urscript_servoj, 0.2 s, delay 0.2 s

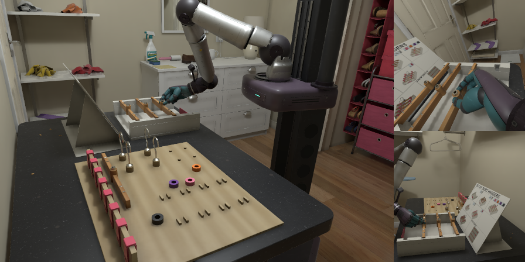R joints 25 69 -36 119 149 82 -81, 429 -302 838, 77 34 -53, 39 -92 -2, 7, tips 15 31 124, 16 62 126, 7 45 63, -10 43 56, -22 41 51. Torso joints 692. Base. Camera 649 987 1223, -27 -89 -37, -96 28 3
servoj([0.4427, 1.2057, -0.6198, 2.0775, 2.5959, 1.4377, -1.4099])
rq_move(236)
set_thumb([0.015, 0.031, 0.124])
set_index([0.016, 0.062, 0.126])
set_middle([0.007, 0.045, 0.063])
set_ring([-0.010, 0.043, 0.056])
set_little([-0.022, 0.041, 0.051])
set_torso([0.692])
set_base([0.000, 0.000, 0.0000])

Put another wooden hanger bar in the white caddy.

rq_move(206)
set_thumb([0.015, 0.022, 0.124])
set_index([0.015, 0.072, 0.126])
set_middle([0.007, 0.045, 0.065])
set_ring([-0.010, 0.042, 0.058])
set_little([-0.022, 0.040, 0.052])
set_base([0.000, 0.000, 0.0003])
